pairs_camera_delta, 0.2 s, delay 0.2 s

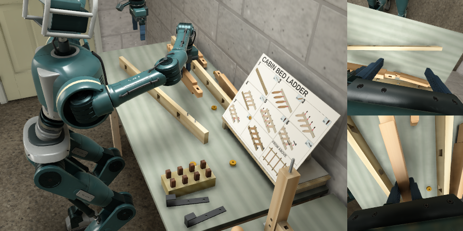R 48 -187 1619, 0 80 60, 93 -22 29, 23. L -158 -379 1638, 0 80 60, -35 -57 75, 110. Base. Camera 964, 0 -80 -60

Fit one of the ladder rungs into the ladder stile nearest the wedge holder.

R: position x=+0 y=+0 z=+0 rotation rx=+0.1 ry=+0.0 rz=+0.0 grip=-23 | L: position x=+0 y=+0 z=+0 | base forward=-36 left=-16 turn_left=+0.0
